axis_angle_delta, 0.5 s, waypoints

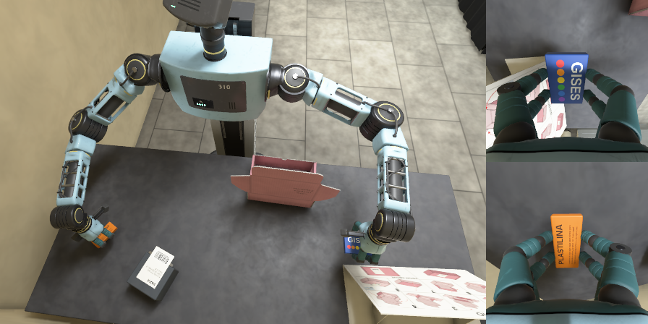R 527 -379 803, 0 0 -100, 46 89 0, 35, tips 18 -26 130, 19 26 131, -19 26 131, -19 -26 131. L 469 494 943, 0 0 -100, -100 -2 0, 50, tips 19 33 131, 19 -34 131, -19 -33 131, -19 33 131. Base. Camera 689 190 1807, -46 -9 -88, -14 99 -3

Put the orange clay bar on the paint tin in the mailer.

right position: 1.1 -0.2 4.8; rotation: -0.01 0.04 1.00 1.5; gripper: 2.0; thumb: 0.0 0.6 -0.2; index: 0.0 -1.1 -0.2; middle: 0.0 -1.0 -0.2; ring: 0.0 1.1 -0.3
left position: 0.0 0.0 0.0; gripper: 3.5; thumb: 0.0 -0.7 -0.1; index: 0.0 1.2 -0.2; middle: 0.0 1.2 -0.2; ring: 0.0 -1.1 -0.2
base: 0.0 0.0 0.0
